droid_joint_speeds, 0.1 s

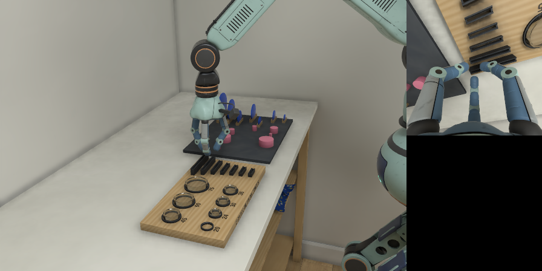R joints -19 36 92 -4 44 -19, 497 176 64, 0 0 -100, 76 65 0, 26, tips 0 -20 147, 18 11 147, -18 11 147. Torso joints 256. Base. Camera 122 1093 504, 36 -85 -38, -93 -38 -4

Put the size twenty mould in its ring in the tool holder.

[0.44, 0.07, -0.18, 0.10, 0.09, -0.51, 0.82, 0.000, 0.000, 0.000, 0.000, 0.000, 0.000, 0.000, 0.000, 0.000, 0.000, 0.000, 0.000, 0.00]
